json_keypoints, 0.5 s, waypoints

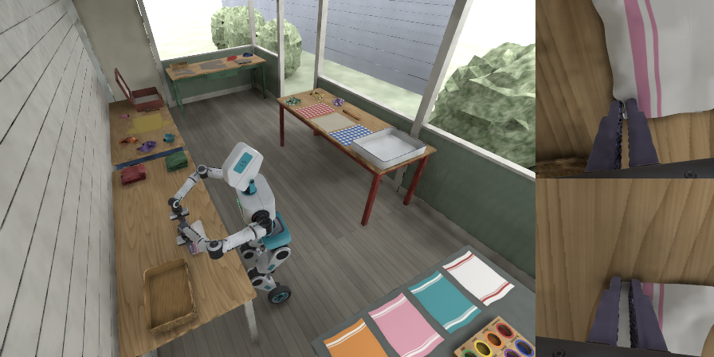R 548 -209 13, -7 -1 -100, -100 -6 7, 11. L 523 45 26, 4 -5 -100, -100 -6 -3, 8. Base. Camera 295 1222 1506, -21 -74 -64, -95 32 -5
{"right": {"points": [555.5, -207.6, 132.9, 563.1, -207.6, 12.2, 532.1, -209.5, 14.2]}, "left": {"points": [518.2, 50.8, 145.9, 508.9, 44.0, 25.7, 536.5, 45.7, 26.6]}, "base": [0.0, 0.0, 0.000]}

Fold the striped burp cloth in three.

{"right": {"points": [549.7, -208.3, 131.4, 551.6, -208.2, 11.0, 531.6, -209.3, 12.3]}, "left": {"points": [517.6, 50.0, 145.9, 509.6, 43.4, 25.7, 534.3, 45.0, 26.6]}}
